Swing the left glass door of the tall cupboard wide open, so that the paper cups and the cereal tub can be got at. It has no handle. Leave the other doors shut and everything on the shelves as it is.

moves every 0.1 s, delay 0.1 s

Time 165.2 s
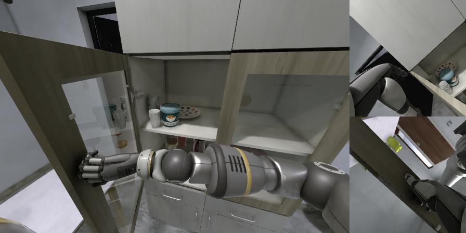C525 R448557312423497564436500423000t554581567i519568588m504571593r489565588l474557576e577560294 L429469329507590542479543412080t513510603i518411604m503411605r489410602l476412586e382496250

R452501500500498500500
R456501502500498500500
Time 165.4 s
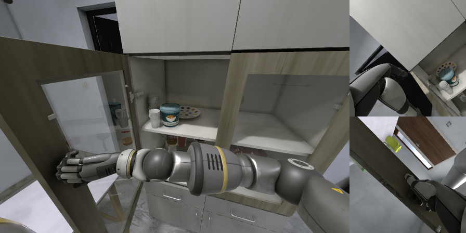C525 R437557312422496562438500421000t554581567i519568588m504571593r489565588l474557576e566561297 L429469329507590542479543412080t513510603i518411604m503411605r489410602l476412586e382496250

R460500503500498500500
R463500504500498500500
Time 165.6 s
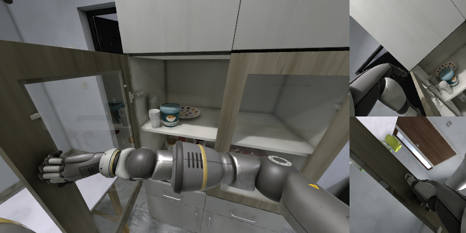C525 R425557312420496560440500420000t554581567i519568588m505571593r489565588l474557576e552559299 L429469329507590542479543412080t513510603i518411604m503411605r489410602l476412586e382496250

R467500505
R471500506500499500500
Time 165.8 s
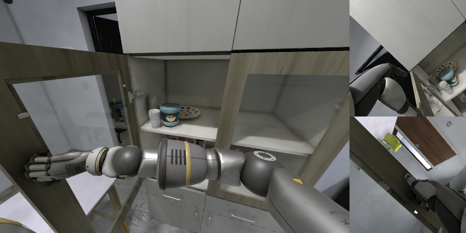C525 R418557313420497560440500420000t554581567i519568588m505571593r489565588l474557576e545557300 L429469329507590542479543412080t513510603i518411604m503411605r489410602l476412586e382496250

R475500506500499500500
R480500505500499500500
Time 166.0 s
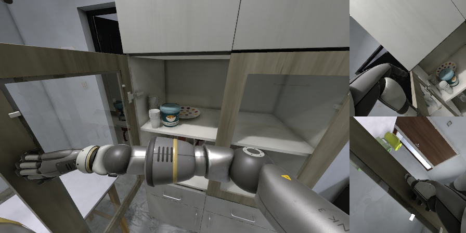C525 R412557315419497559441500419000t554581567i519568588m505571593r489565588l474557576e539554300 L429469329507590542479543412080t513510603i518411604m503411605r489410602l476412586e382496250

R485500504
R491500502
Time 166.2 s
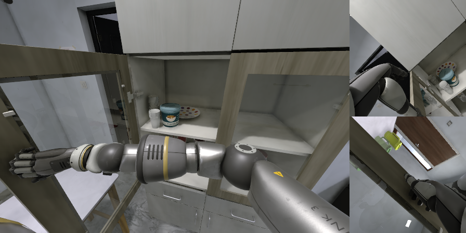C525 R409557316419496558442500419000t554581567i519568588m505571593r489565588l474557576e535552300 L429469329507590542479543412080t513510603i518411604m503411605r489410602l476412586e382496250

R496500501
hold
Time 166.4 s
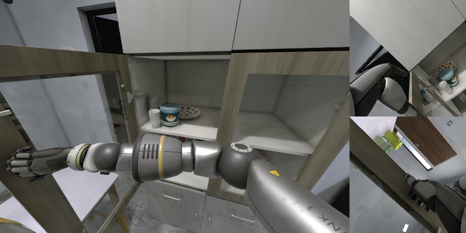C525 R408557316419496558442500419000t554581567i519568588m505571593r489565588l474557576e534551300 L429469329507590542479543412080t513510603i518411604m503411605r489410602l476412586e382496250

hold
hold
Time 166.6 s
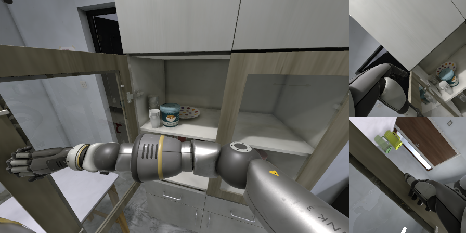C525 R408557316419496558442500419000t554581567i519568588m505571593r489565588l474557576e534551300 L429469329507590542479543412080t513510603i518411604m503411605r489410602l476412586e382496250

hold
R510500501
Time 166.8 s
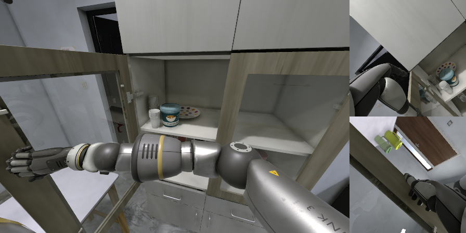C525 R408557316419496558442500419000t554581567i519568588m505571593r489565588l474557576e534551300 L429469329507590542479543412080t513510603i518411604m503411605r489410602l476412586e382496250

R522500503500501500500
R536500505500502500500
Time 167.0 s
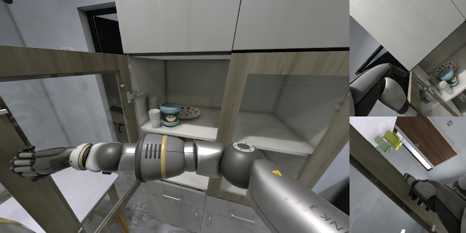C525 R412557316419496559441500419000t554581567i519568588m505571593r489565588l474557576e539552301 L429469329507590542479543412080t513510603i518411604m503411605r489410602l476412586e382496250

R545500506500503500500
R550500507500504500500
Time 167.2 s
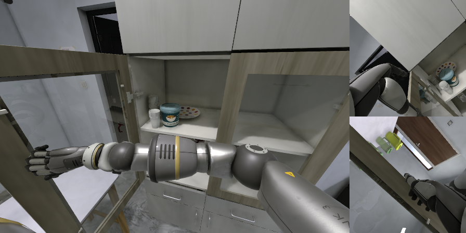C525 R422557318421497561439500421000t554581567i519568588m505571593r489565588l474557576e548554301 L429469329507590542479543412080t513510603i518411604m503411605r489410602l476412586e382496250

R550500507500504500500
R549500507500503500500
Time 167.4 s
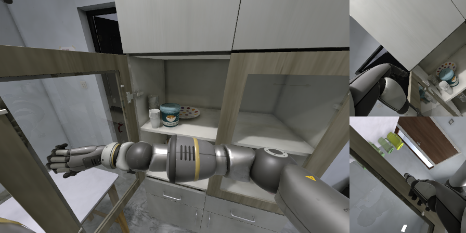C525 R433557319423497563437500423000t554581567i519568588m505571593r489565588l474557576e559556300 L429469329507590542479543412080t513510603i518411604m503411605r489410602l476412586e382496250

R545499507500503500500
R535499505500503500500
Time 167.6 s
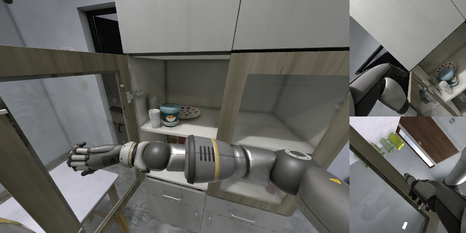C525 R443557321424497565435500424000t554581567i519568588m505571593r489565588l474557576e568555298 L429469329507590542479543412080t513510603i518411604m503411605r489410602l476412586e382496250

R523500503
R511501502
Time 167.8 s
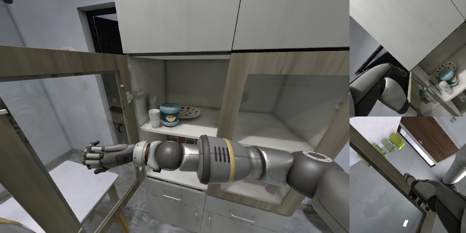C525 R449557322425497566434500425000t554581567i519568588m505571593r489565588l474557576e573554296 L429469329507590542479543412080t513510603i518411604m503411605r489410602l476412586e382496250

R503500501
hold
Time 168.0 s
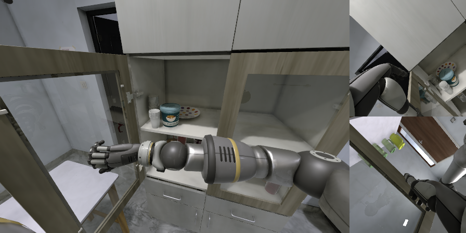C525 R450557322425497566434500425000t554581567i519568588m505571593r489565588l474557576e575554296 L429469329507590542479543412080t513510603i518411604m503411605r489410602l476412586e382496250

hold
hold
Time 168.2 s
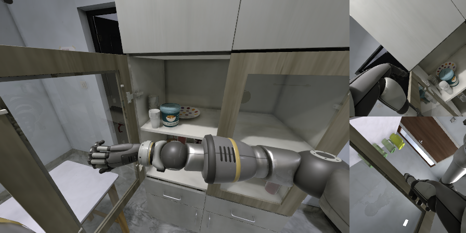C525 R450557322425497566434500425000t554581567i519568588m505571593r489565588l474557576e574554296 L429469329507590542479543412080t513510603i518411604m503411605r489410602l476412586e382496250

hold
hold
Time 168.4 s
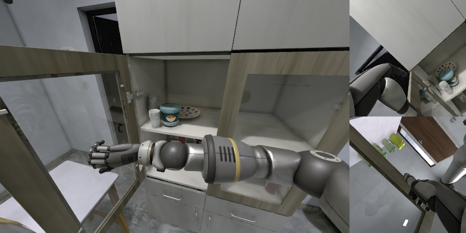C525 R450557322425497566434500425000t554581567i519568588m505571593r489565588l474557576e574554296 L429469329507590542479543412080t513510603i518411604m503411605r489410602l476412586e382496250

hold
hold
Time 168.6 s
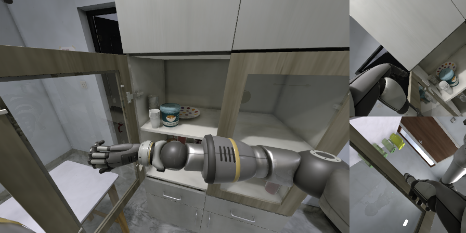C525 R450557322425497566434500425000t554581567i519568588m505571593r489565588l474557576e574554296 L429469329507590542479543412080t513510603i518411604m503411605r489410602l476412586e382496250

hold
hold
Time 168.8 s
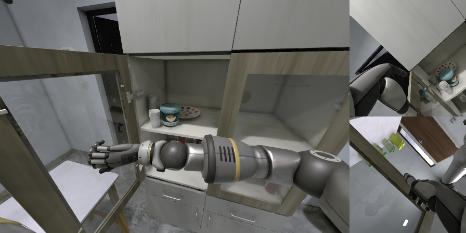C525 R450557322425497566434500425000t554581567i519568588m505571593r489565588l474557576e574554296 L429469329507590542479543412080t513510603i518411604m503411605r489410602l476412586e382496250

done
